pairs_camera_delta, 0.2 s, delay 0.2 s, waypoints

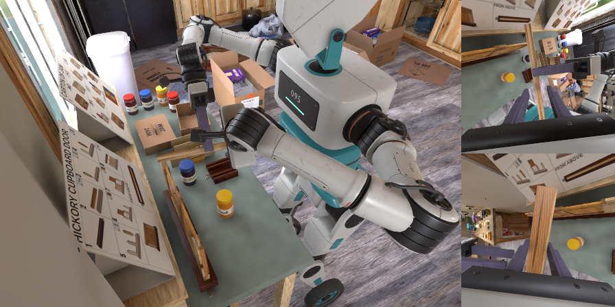R -62 -17 859, 20 98 0, -13 3 99, 45. L -6 -29 789, -14 5 99, -20 -98 2, 48. Base. Camera 1705, -4 -72 -69

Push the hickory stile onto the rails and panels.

R: position x=-3 y=-3 z=-4 rotation rx=-1.1 ry=-1.0 rz=-0.3 grip=-11 | L: position x=-1 y=+1 z=+11 rotation rx=+0.6 ry=-0.1 rz=+0.0 | base forward=-1 left=+0 turn_left=+0.0
